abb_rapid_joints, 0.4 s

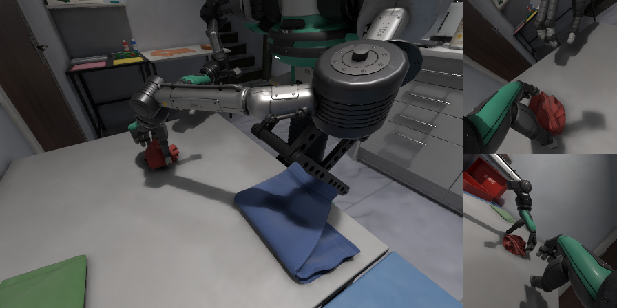R joints 85 80 -124 144 -38 -47 106, 395 -134 229, 53 24 -82, 75 33 58, 41, tips 15 19 124, 21 74 125, 4 74 125, -13 75 122, -27 77 110. L joints 71 31 -78 85 91 -51 -37, 514 -16 174, 1 -7 -100, -17 98 -7, 96, tips 15 13 123, 21 -106 124, 4 -106 125, -13 -106 122, -27 -101 104. Torso joints 246. Base. Camera 540 515 487, -34 -75 -57, -89 45 -5
T_ROB_R: MoveAbsJ [84.5,79.6,-124.0,143.8,-38.5,-46.7,105.7], vmax, fine, tool0;
T_ROB_R: g_MoveTo 40.6;
T_ROB_R: Set_thumb [14.5,18.7,124.5];
T_ROB_R: Set_index [20.8,74.2,125.3];
T_ROB_R: Set_middle [4.0,74.3,125.4];
T_ROB_R: Set_ring [-12.7,75.0,121.8];
T_ROB_R: Set_little [-27.2,76.6,109.6];
T_ROB_L: MoveAbsJ [70.6,30.6,-77.7,84.5,90.9,-50.7,-36.8], vmax, fine, tool0;
T_ROB_L: g_MoveTo 96.0;
T_ROB_L: Set_thumb [15.0,12.5,122.9];
T_ROB_L: Set_index [21.2,-105.5,124.3];
T_ROB_L: Set_middle [3.6,-106.3,125.4];
T_ROB_L: Set_ring [-12.8,-106.2,122.1];
T_ROB_L: Set_little [-27.2,-101.1,104.0];
Set_torso [245.6];
Set_base [0.0,0.0,0.0];

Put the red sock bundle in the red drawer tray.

T_ROB_R: g_MoveTo 40.7;
T_ROB_R: Set_thumb [14.7,19.0,124.4];
T_ROB_R: Set_index [20.8,74.2,125.2];
T_ROB_R: Set_middle [4.0,74.9,125.4];
T_ROB_R: Set_ring [-12.9,75.1,121.8];
T_ROB_R: Set_little [-27.1,76.7,109.6];
T_ROB_L: MoveAbsJ [70.3,30.4,-78.0,84.4,90.2,-50.3,-36.9], vmax, fine, tool0;
T_ROB_L: Set_thumb [15.0,7.6,124.0];
T_ROB_L: Set_index [21.2,-103.2,124.8];
T_ROB_L: Set_middle [3.7,-103.9,125.4];
T_ROB_L: Set_ring [-12.8,-103.7,122.1];
T_ROB_L: Set_little [-27.7,-99.7,104.4];
